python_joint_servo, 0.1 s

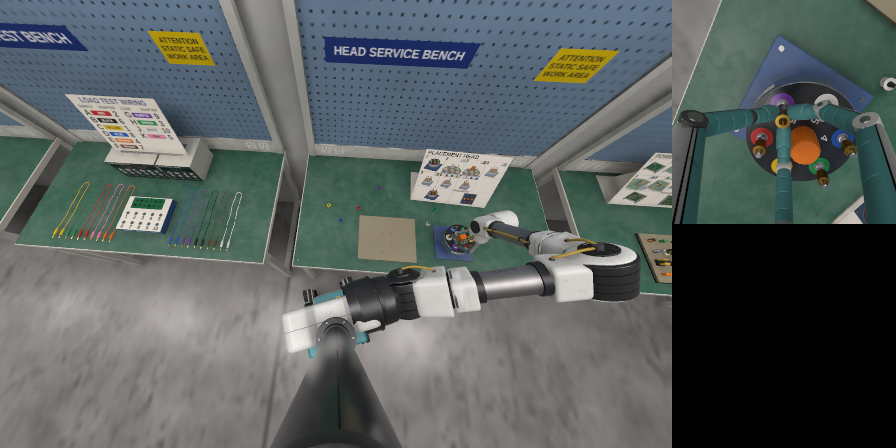R joints 25 120 -79 116 99 -34 14, 158 -674 136, 1 0 -100, 95 -33 1, 10, tips 0 -11 199, 9 5 199, -10 6 199. Torso joints 480. Base. Camera 27 -28 1179, 35 -9 -93, -26 -96 -1
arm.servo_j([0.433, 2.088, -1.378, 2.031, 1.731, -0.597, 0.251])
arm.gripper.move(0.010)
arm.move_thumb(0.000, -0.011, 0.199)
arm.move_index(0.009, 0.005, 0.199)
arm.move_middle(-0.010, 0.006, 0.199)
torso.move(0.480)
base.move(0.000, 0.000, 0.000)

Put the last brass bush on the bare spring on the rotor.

arm.servo_j([0.422, 2.062, -1.392, 2.017, 1.707, -0.573, 0.268])
arm.gripper.move(0.000)
arm.move_thumb(0.000, -0.003, 0.196)
arm.move_index(0.000, -0.001, 0.195)
arm.move_middle(-0.001, 0.000, 0.195)
